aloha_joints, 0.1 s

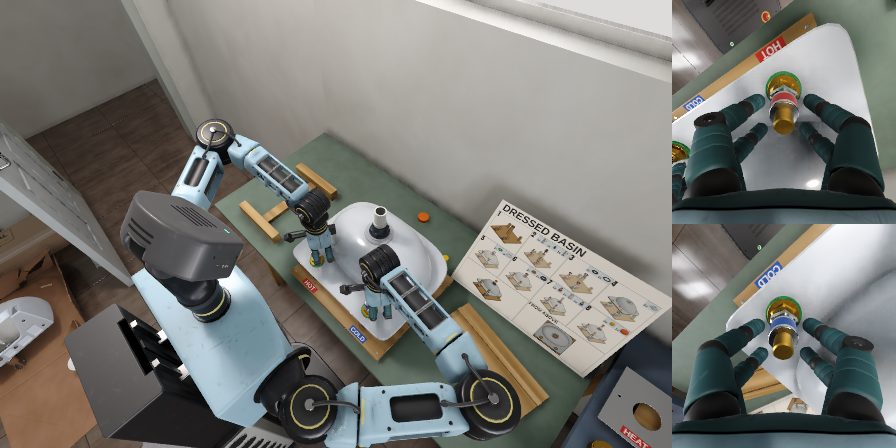R joints 86 47 -90 128 -94 89 -152, 356 -120 159, 0 0 -100, 60 80 0, 39, tips 18 -27 131, 19 27 131, -19 27 131, -19 -27 131. L joints 106 40 -109 126 -85 76 142, 358 102 159, 0 0 -100, 51 86 0, 39, tips 19 28 131, 19 -28 131, -19 -27 131, -19 27 131. Torso joints 672. Base. Camera 86 -344 1013, 35 47 -81, 73 -68 -7
[1.846, 0.698, -1.907, 2.193, -1.490, 1.325, 2.479, 0.35, 0.019, 0.028, 0.131, 0.019, -0.028, 0.131, -0.019, -0.027, 0.131, -0.019, 0.027, 0.131, 1.497, 0.817, -1.568, 2.230, -1.643, 1.559, -2.658, 0.35, 0.018, -0.027, 0.131, 0.019, 0.027, 0.131, -0.019, 0.027, 0.131, -0.019, -0.027, 0.131, 0.672, 0.000, 0.000, 0.000]

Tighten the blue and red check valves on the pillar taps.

[1.846, 0.701, -1.908, 2.196, -1.495, 1.322, 2.477, 0.32, 0.019, 0.025, 0.131, 0.019, -0.024, 0.131, -0.019, -0.024, 0.131, -0.019, 0.024, 0.131, 1.499, 0.816, -1.568, 2.232, -1.643, 1.561, -2.651, 0.32, 0.018, -0.024, 0.131, 0.019, 0.025, 0.131, -0.019, 0.024, 0.131, -0.019, -0.024, 0.131, 0.672, 0.000, 0.000, 0.000]
